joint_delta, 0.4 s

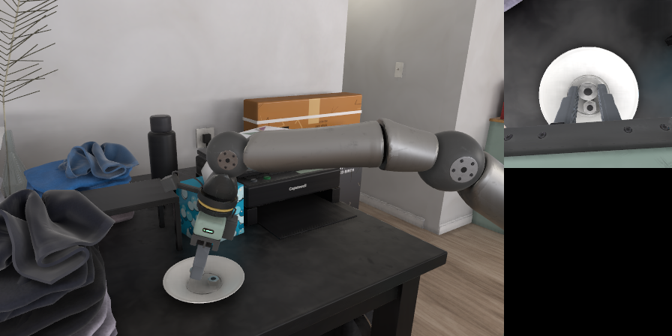R joints 31 49 -1 45 0 70 0, 668 -382 40, 23 -14 -96, -52 -85 0, 27. Torso joints 384. Camera 877 173 414, -48 -82 -30, -86 50 0

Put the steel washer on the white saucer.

R499501499514500485501473
